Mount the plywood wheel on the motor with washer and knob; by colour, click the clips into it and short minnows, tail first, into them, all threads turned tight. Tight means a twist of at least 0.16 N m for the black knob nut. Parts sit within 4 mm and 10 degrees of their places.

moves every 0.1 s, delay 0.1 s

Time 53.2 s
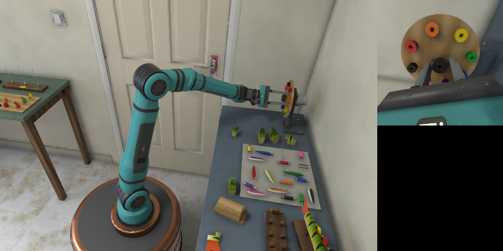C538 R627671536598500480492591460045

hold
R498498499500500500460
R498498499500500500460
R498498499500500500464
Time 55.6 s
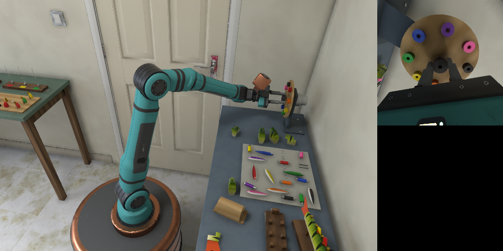C538 R628671536598500480513425565034

R498498498572500486500
R498498498572500486500
R498498498572500486500
R498498498565501487500
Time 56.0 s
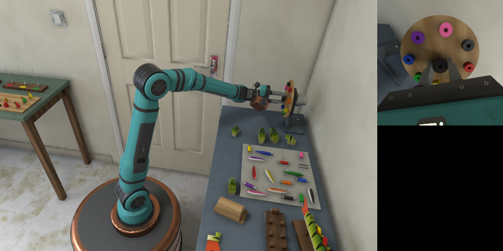C538 R628671536598500480497401489034

R498499498544501491500
hold
R498499498508500499500
hold
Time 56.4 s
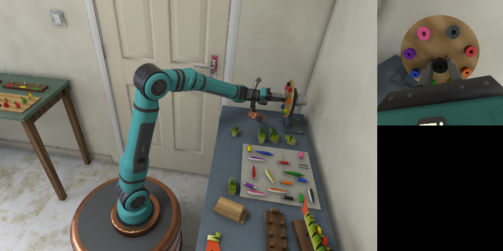C538 R628671536598500480488418444034

hold
hold
R499498499500500500500
hold
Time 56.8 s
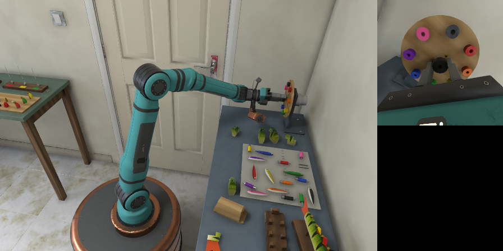C538 R628671536598500480488419443034

hold
hold
hold
R499498499500500500500
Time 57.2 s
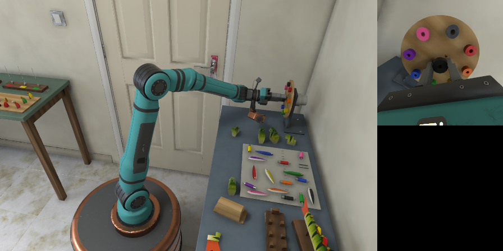C538 R628671536598499480488419443034

hold
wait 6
R499498499500500500510
hold
hold
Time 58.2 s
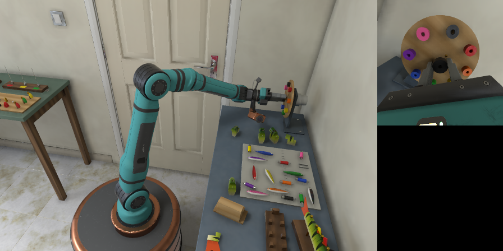C538 R628671536598499480488419443040

hold
R499499500496500501500
R498499499480500505500
R498499499462501508500
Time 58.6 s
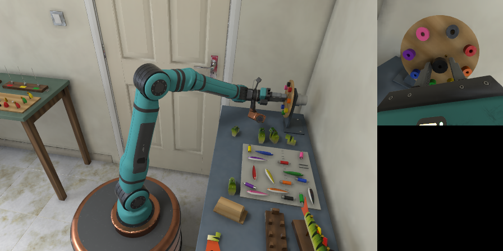C538 R628671536598500480488418443044

R498499498447501511500
R498499499437500513500
R499498499432500514500
R499498499430500514500
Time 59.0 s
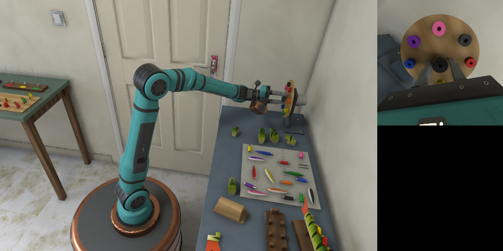C538 R628671536598500480498400491044

R499498499429500514500
R499499499429500514500
R499498499428500515500
R499498499428499515500
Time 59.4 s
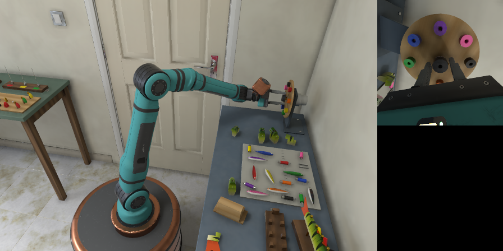C538 R628671536598500479514426566044

R499498499428499515500
R498498499429499514500
R498498500429499514500
R499498500429500515500
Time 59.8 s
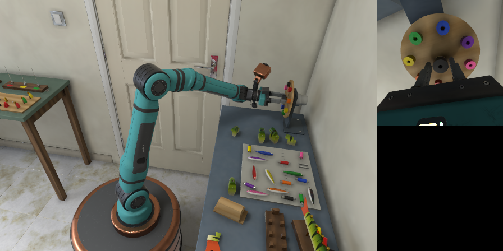C538 R628671536598500480520501598044

R499498499429500515500
R499499499429500515500
R499499499429499515500
R499498499429499515500
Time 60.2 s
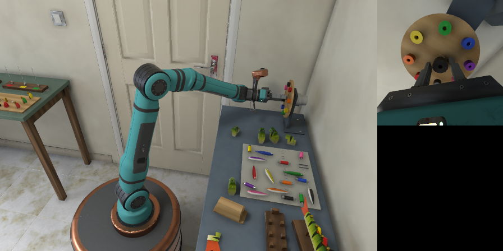C538 R628671536598500479514575565044

R499498499429500515500
R498498499429500515500
R498498500443500512500
R499498500465500508500
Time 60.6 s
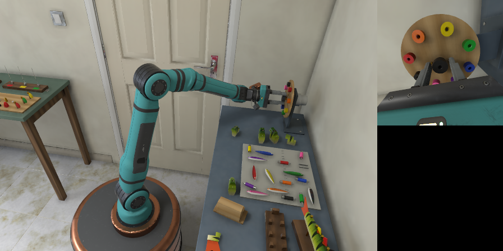C538 R628671536598500480498599489044

hold
R499498499
hold
hold
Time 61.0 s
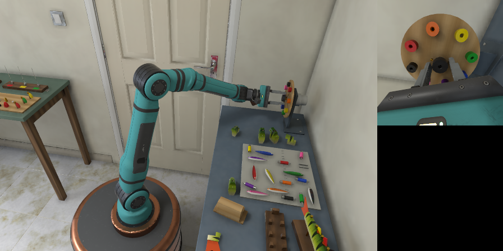C538 R628671536598500480491591459044

R499498499500500500460
R499498499500500500460
R499498499500500500463
hold
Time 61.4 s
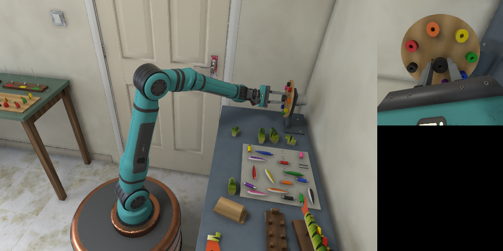C538 R628671536598500480491591459035

hold
hold
R499499499505500498500
R499499499525500494500
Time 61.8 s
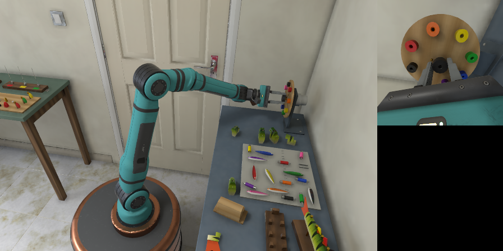C538 R628671536598500480491591460035

R499499499547500490500
R499499499563500487500
R499499499569500485500
R499498499570500485500
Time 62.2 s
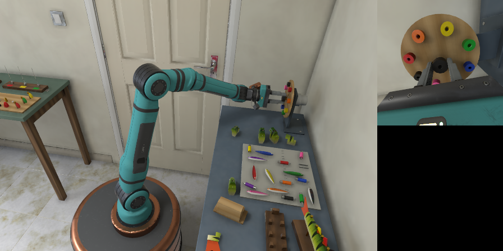C538 R628671536598500480502600510035

R499498499571500485500
R499498499571500485500
R499498499572501485500
R499498499572501485500
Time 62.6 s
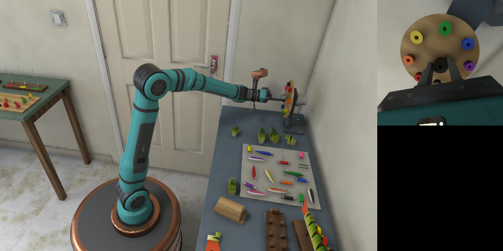C538 R628671536598500480516560578035

R499498499572501485500
R499498499572501485500
R499498499572501485500
R499498498572500485500
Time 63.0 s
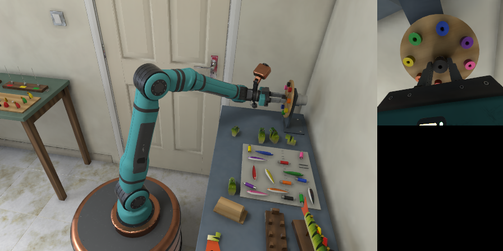C538 R628671536598500480519480596035

R499498498571500485500
R499498498571500486500
R498498498572500486500
R498498498572500486500
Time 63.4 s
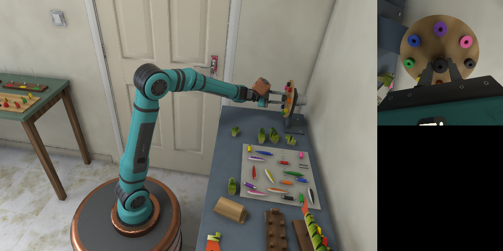C538 R628671536598500480510414550035

R498498498572500486500
R498498498572500486500
R498499498567500487500
R498499498547500491500
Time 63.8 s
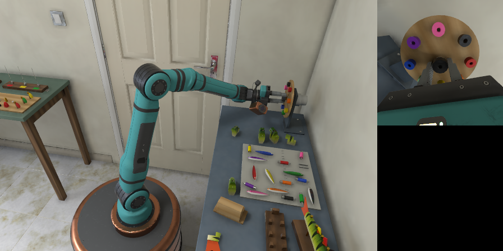C538 R628671536598499480494405471035

hold
hold
hold
hold
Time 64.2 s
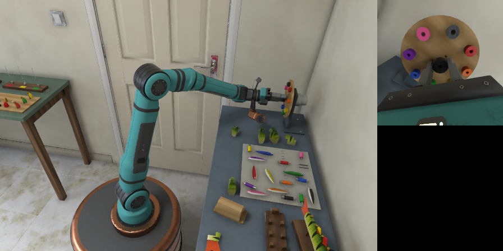C538 R628671536598499480488418443035

R499498499500500500500
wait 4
R499498499500500500500
hold
hold
hold
R499498499500500500510
R499498499500500500509
hold
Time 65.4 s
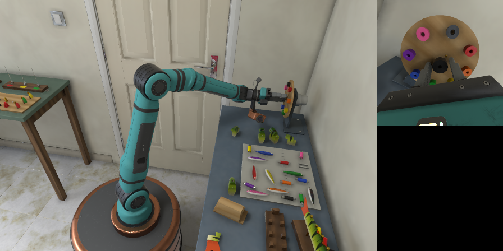C538 R628671536598499480488419443045

hold
R499499500494500501500
R498499499476500505500
R498499498457500509500
R498499498442500512500
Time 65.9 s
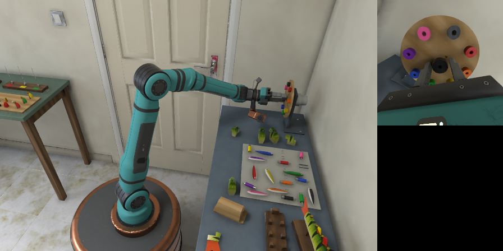C538 R628671536598499480489414450044

R499499498434500514500
R499499499431500514500
R499498499429500514500
R499498499429500514500
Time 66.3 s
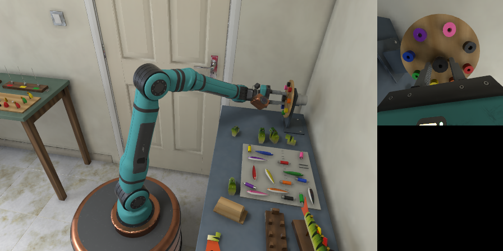C538 R628671536598500480504402517044

R499498499428500514500
R499498500428500514500
R498498500428500514500
R498498500429500514500
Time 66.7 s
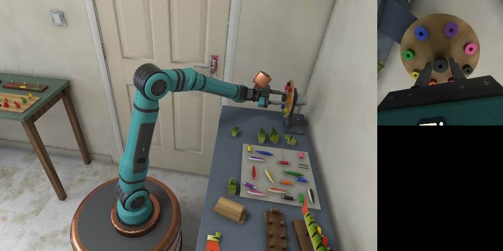C538 R628671536598500480517447583044

R499498499429500515500
R499499499429500515500
R499498499429499515500
R499499499429499515500
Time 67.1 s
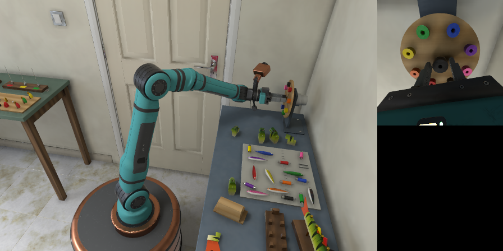C538 R628671536598500479520528594044

R499498499429499515500
R499498499429500515500
R499498499429500515500
R498498499429500515500
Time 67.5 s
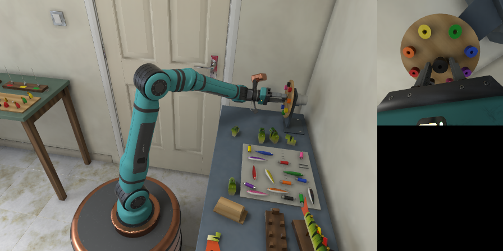C538 R628671536598500480509590543044

R498498499431500515500
R498498500449500511500
R499498500471500506500
hold
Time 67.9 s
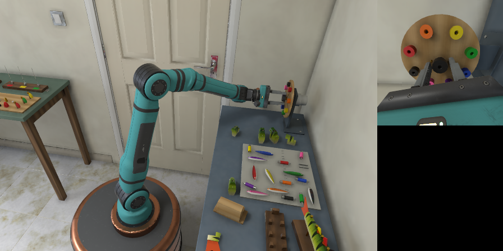C538 R628671536598500480494595468044

hold
hold
hold
R499498499500500500460
R499498499500500500460
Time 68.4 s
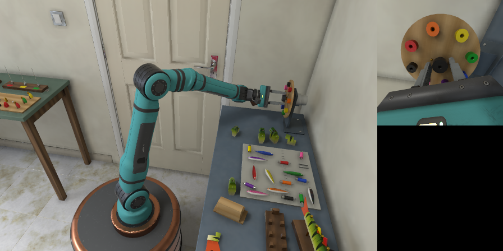C538 R628671536598500480492591459044

R499498499500500500460
R499499499501500500490
R499499499500500500490
R499499499500500500490
R499499499510500498500
R499499499532500494500
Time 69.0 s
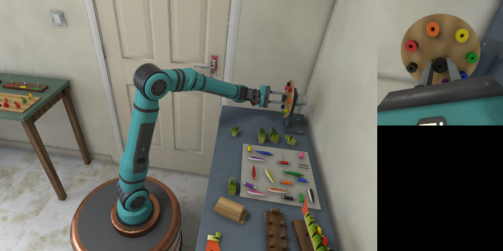C538 R628671536598500480492591459033

R499499499553500489500
R499499499566500486500
R499499499570500486500
R499498499571500485500
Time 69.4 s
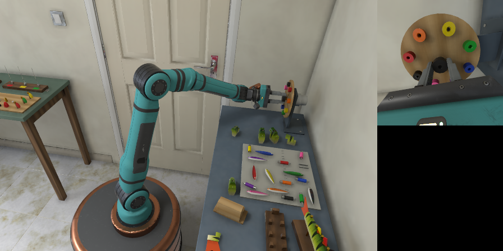C538 R628671536598500480501600505033

R499498499572500485500
R499498499572500485500
R499498499572500485500
R499498499571500485500
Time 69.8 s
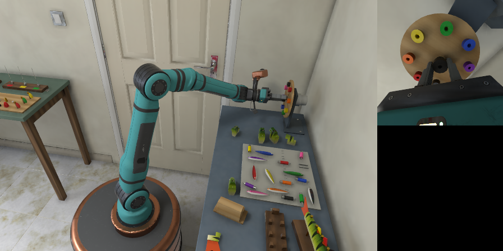C538 R628671536598500480516563576033

R499498499571500485500
R499498499571500485500
R499498498572500485500
R499498498572500485500
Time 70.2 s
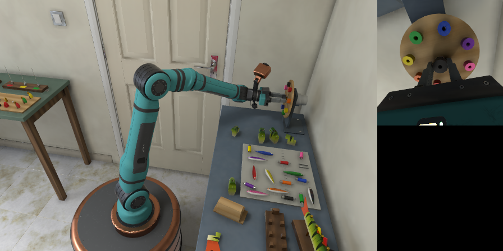C538 R628671536598500480520485597033

R499498498572500485500
R499498498571501485500
R499498498571501485500
R499498498572501485500
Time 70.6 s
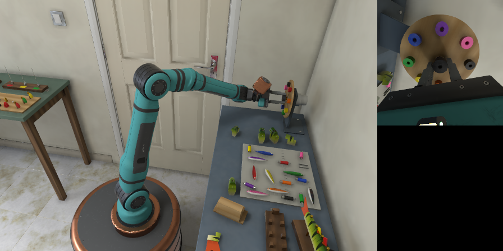C538 R628671536598500480511416553033

R499498498572501485500
R499498498572501486500
R499499498561500488500
R499499498540500492500
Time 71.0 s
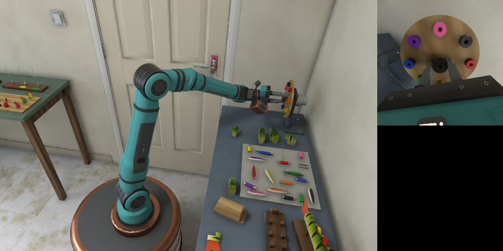C538 R628671536598500480495403475033

hold
hold
hold
hold
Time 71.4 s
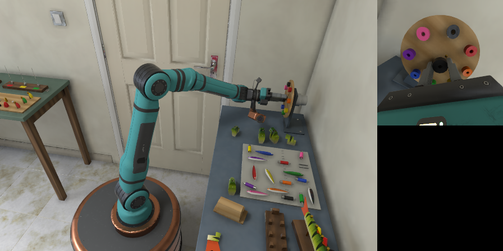C538 R628671536598500480488419443033

R499498499500500500500
hold
hold
hold
R499498499500500500500
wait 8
R499498499500500500511
hold
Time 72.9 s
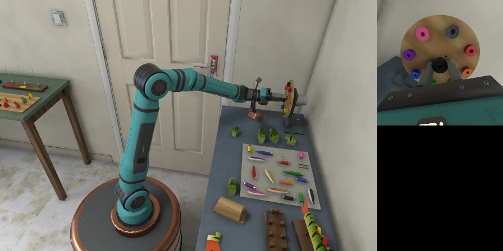C538 R628671536598500480488419443035

hold
hold
R498499500493500502500
R498499499476500505500
R499499498459501509500
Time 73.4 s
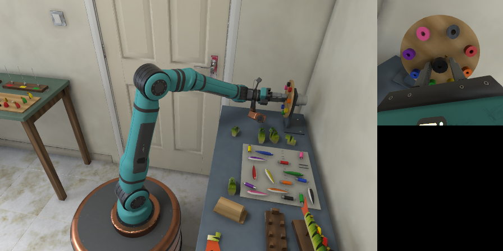C538 R628671536598500480489417446044

R499499498445500511500
R499499499436500513500
R499498499431500514500
R499498499429500514500
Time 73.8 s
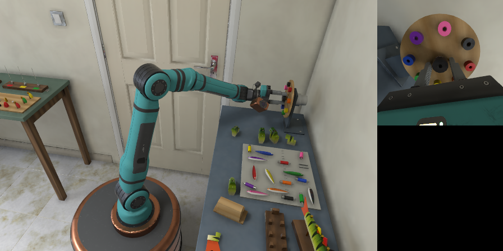C538 R628671536598501480502400505044

R499498499429500514500
R499498499429500514500
R498498499428499514500
R498498500428499515500
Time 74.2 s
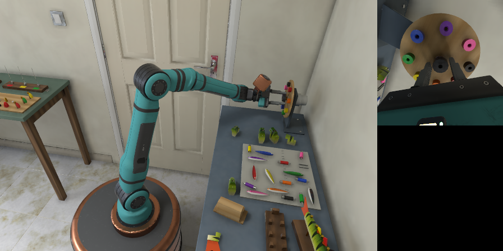C538 R628671536598500479516437576044

R499498499428499515500
R499498499429500514500
R499499499429500514500
R499499499429500514500
